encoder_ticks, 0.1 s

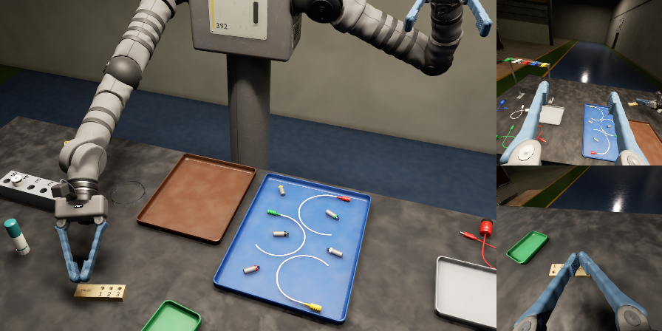R joints 63 3 -39 32 -143 36 -22, 895 -73 910, 78 34 -53, 40 -92 0, 0. L joints -16 59 77 133 -129 90 -15, 395 532 1308, 98 2 -19, 2 -100 -4, 124. Camera 1322 423 1651, -74 -24 -63, -30 95 -1
2769,2079,1602,2415,417,2463,1801,0,1865,2723,2922,3565,586,3077,1878,124

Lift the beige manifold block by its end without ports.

2771,2074,1601,2407,406,2458,1816,0,1865,2723,2922,3564,587,3076,1878,124
